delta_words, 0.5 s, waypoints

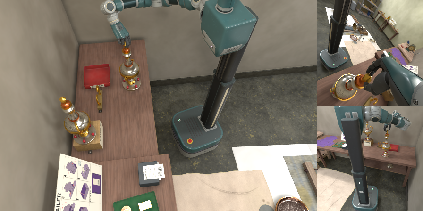R -201 1033 1066, 0 100 -1, 64 -1 -77, 27, tips 15 24 124, 23 65 126, 6 66 126, -10 40 66, -22 39 59. Base. Camera 2165, 0 86 52, 100 0 0

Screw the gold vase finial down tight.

R down 1 cw 1 close 19t501517496i499490498m499492497r500500497l501500498 B500500500
